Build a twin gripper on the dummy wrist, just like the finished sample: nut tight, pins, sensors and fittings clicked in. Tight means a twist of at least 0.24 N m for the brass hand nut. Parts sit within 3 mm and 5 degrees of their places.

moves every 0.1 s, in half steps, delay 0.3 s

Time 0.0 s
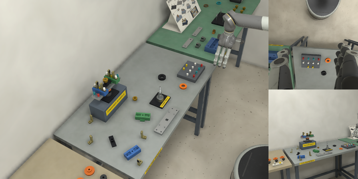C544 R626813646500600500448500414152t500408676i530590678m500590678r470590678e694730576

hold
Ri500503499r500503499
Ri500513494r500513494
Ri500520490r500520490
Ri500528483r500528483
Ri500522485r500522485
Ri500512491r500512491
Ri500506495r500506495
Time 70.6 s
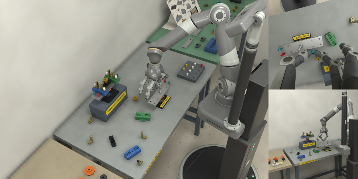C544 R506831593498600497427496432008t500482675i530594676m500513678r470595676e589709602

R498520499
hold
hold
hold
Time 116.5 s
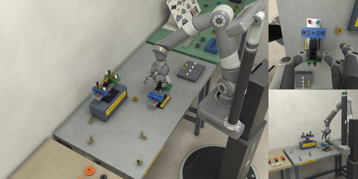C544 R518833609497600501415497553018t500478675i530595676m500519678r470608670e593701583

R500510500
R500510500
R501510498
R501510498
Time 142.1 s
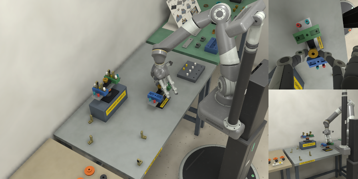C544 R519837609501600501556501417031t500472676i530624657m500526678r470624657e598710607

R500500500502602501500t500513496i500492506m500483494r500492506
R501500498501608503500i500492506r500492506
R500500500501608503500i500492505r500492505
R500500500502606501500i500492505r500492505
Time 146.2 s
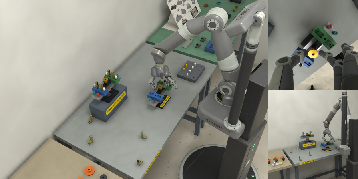C544 R519838609501600501597499525038t500469676i530600675m500530678r470598675e585702578

R502500501498398499500i500512490r500507495
R503500499498398499500i500510492r500508494
R501500498498398499500r500505496
R500500500499398497500r500505496e507502518
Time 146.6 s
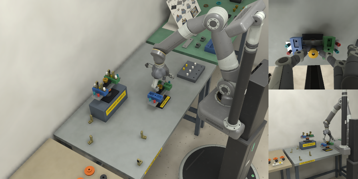C544 R519838609501600502542498591039t500468676i530617663m500530678r470614666e587703581

R500500500499398497500r500505495
R499500502498398499500r500506495
R500498500498398499500r500505496
R500500500499398497500i500500499
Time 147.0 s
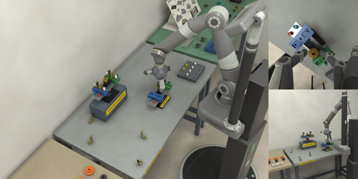C544 R519838609501600502465499594039t500468676i530624657m500530678r470620661e588703585

R500500500499398497500
R500500500498398499500i500501499
R500500500498398499500i500503497e511504525
R500500500499398497500i500503497
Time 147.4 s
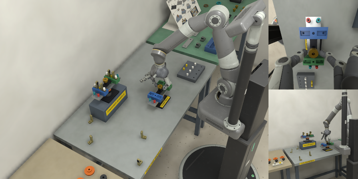C544 R518838609501600502408501540039t500468676i530622660m500530678r470624657e589703588

R499500502499398497500i500505496
R500500500498398499500i500503497
R502500501498398499500
R502500501499398497500i500504496
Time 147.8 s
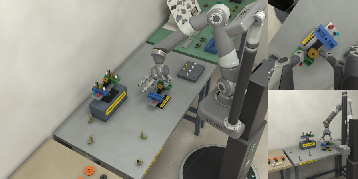C544 R518838609501600501407502463039t500468676i530620661m500530678r470625657e591705593

R500500500499396497500i500503497
R500500500498394499500e513512534
R500500500498394499500
R499500502500396500500t500505500i500505495m500496500
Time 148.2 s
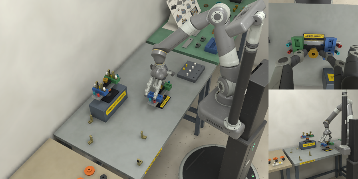C544 R519837609501600501462502407039t500468676i530620661m500530678r470625657e594706598

R500500500501406498500t500506500m500495500
R501500498499424497500m500495500
R500500500498458499500t500502500m500495500
Rt500502499m500499499
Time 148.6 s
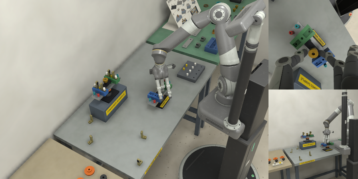C544 R519837609501600502539501408033t500471676i530619662m500527678r470625657e597709605

Rt500506498i500504497m500492497r500497503
R498500499500506500500t500511497i500499500m500485495r500493506
R498500499500532500500t500513496i500495504m500482494r500493506
R499500497502564501500i500492506r500492506
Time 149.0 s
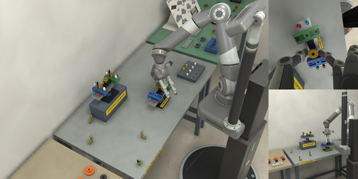C544 R519837609501600501556500417031t500472676i530620661m500526678r470625657e598710607

R501500498502588501500i500492506m500482494r500492506e492490474
R500500500501602503500i500492506r500492506
R500500500501608503500t500512496i500492505r500492505
R498498499502608501500i500492505r500492505
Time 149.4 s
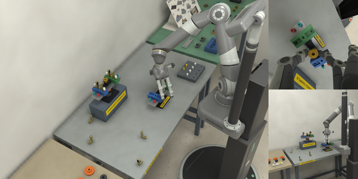C544 R519838609501600502525501403028t500473676i530615665m500525678r470616664e596709604

R498500499502606501500i500495503r500492505
R500500500501604503500i500495503r500492505
R500498500501602503500
R499500502502602501500
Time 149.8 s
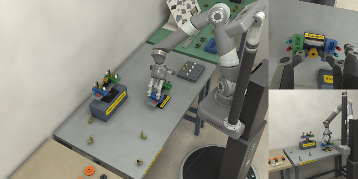C544 R519838609501600501438502422028t500473676i530605672m500525677r470606671e593706596

R499500502502604501500
R500500500501604503500
R500500500501602503500
R500500500502602501500e494498489
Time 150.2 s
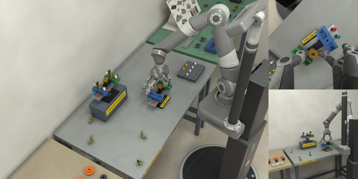C544 R518838609501600502401501490028t500473676i530601674m500525677r470600675e590704590

R502500501502602501500
R502500501501602503500
R502500501501602503500
R502500501500602500500
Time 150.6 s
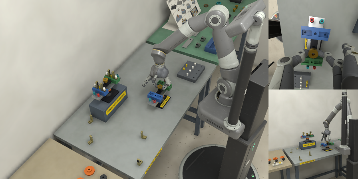C544 R518838609501600502417500556028t500473676i530601674m500525678r470600675e589703587

R502500501500604500500
R502500501501604503500
R502500501503602503500
R503500499502602501500
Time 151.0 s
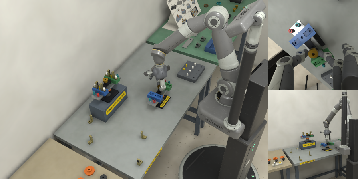C544 R518838609502600501492499600028t500473676i530601674m500525678r470600675e587703583

R500500500502602501500
R500500500502600501500
R500500500502598501500
R500500500501598503500
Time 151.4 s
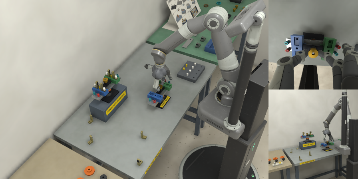C544 R519838609501600501558498582028t500473676i530601674m500524678r470600675e586703581

R500500500501596503500e498500495
R500500500502590501500
R500500500502580501500
R500498500500550500500
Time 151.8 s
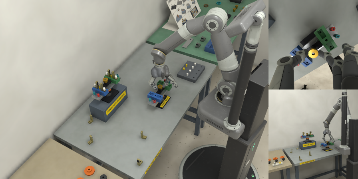C544 R519838609501600501598499519028t500474676i530601674m500524678r470600675e585702578

R502498501500518500500
hold
hold
Rt500507498m500490497
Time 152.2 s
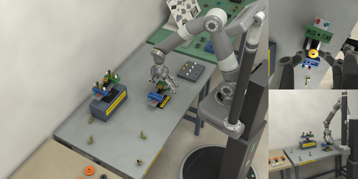C544 R518838609501600501596499471028t500474676i530601674m500524678r470600675e584702577

Rt500501500m500498500
Rt500499500m500501500
R500500500500494500500t500498500m500502500
R500500500500466500500t500497500m500504500
R500500500500438500500
R500500500498418499500t500497500
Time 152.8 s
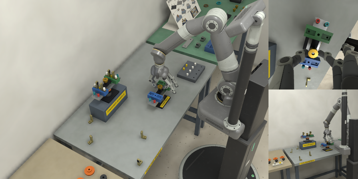C544 R519838609501600501596499471031t500472676i530601674m500526678r470600675e584702577

R500500500498404499500i500509495r500509494
R500500500499400497500i500514491r500514491
R500500500499400497500r500519487
R500500500498400499500i500506495m500501500r500516489
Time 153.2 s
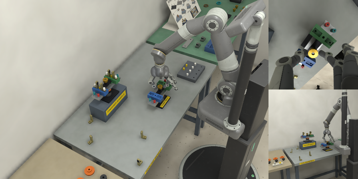C544 R519838609501600501597499522037t500469676i530602674m500529678r470600675e585702578

R502500501498400499500i500512490r500511491e510502517
R502500501498400499500i500513489r500506495
R500500500498400499500
R498500499499400497500i500508493r500502498
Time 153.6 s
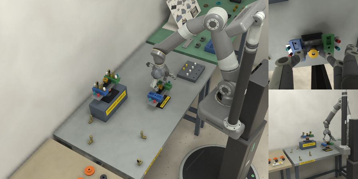C544 R519838609501600502554498584039t500468676i530612668m500530678r470620661e586703581

R500500500499402497500i500505496
R502500501498400499500i500504496
R502500501498400499500i500501499
R500498500499400497500
